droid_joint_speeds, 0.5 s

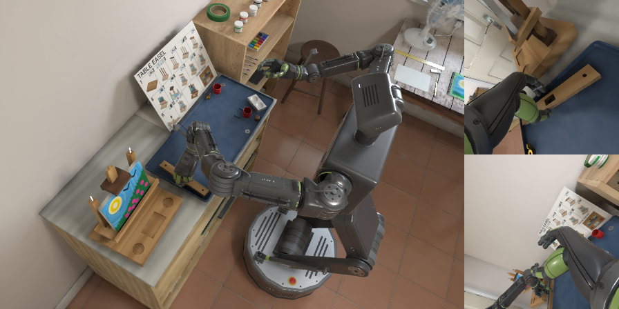R joints 77 89 -99 125 78 27 100, 445 -230 290, 26 94 23, 97 -25 -6, 51, tips 15 14 124, 23 79 125, 6 79 125, -10 40 66, -21 39 60. L joints 91 21 -115 71 78 -98 132, 541 235 35, -14 1 -99, -9 -100 0, 38, tips 15 -20 125, 24 -74 126, 6 -73 125, -10 -40 66, -21 -39 59. Torso joints 423. Base. Camera 162 795 1276, 18 -51 -84, -88 -47 10

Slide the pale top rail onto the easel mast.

[0.00, 0.00, 0.00, 0.00, 0.00, 0.00, 0.00, 0.47, 0.000, 0.000, 0.000, 0.000, 0.000, 0.000, 0.000, 0.000, 0.000, 0.000, 0.000, 0.000, 0.000, 0.000, 0.000, -0.03, -0.02, 0.00, -0.03, -0.01, 0.02, 0.00, 0.61, 0.000, 0.000, 0.000, 0.000, 0.000, 0.000, 0.000, 0.000, 0.000, 0.000, 0.000, 0.000, 0.000, 0.000, 0.000, 0.000, 0.000, 0.000, 0.000]
